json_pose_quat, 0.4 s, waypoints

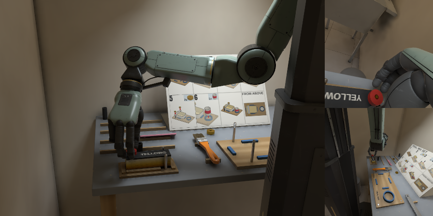R -2 485 72, 0 -2 -100, -99 13 0, 38, tips 19 28 149, 31 84 150, 8 85 150, -13 48 80. Base. Camera -764 297 472, 93 12 -33, 13 -99 1
{"arm": {"position": [-0.002, 0.485, 0.072], "rotation": [0.008, 0.661, -0.750, 0.006], "gripper": 0.038, "thumb": [0.019, 0.028, 0.149], "index": [0.031, 0.084, 0.150], "middle": [0.008, 0.085, 0.150], "ring": [-0.013, 0.048, 0.080]}, "base": [0.000, 0.000, 0.000]}

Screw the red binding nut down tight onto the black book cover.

{"arm": {"position": [-0.002, 0.485, 0.073], "rotation": [0.006, 0.865, -0.501, 0.017], "thumb": [0.019, 0.027, 0.149], "middle": [0.008, 0.086, 0.150], "ring": [-0.013, 0.048, 0.079]}}
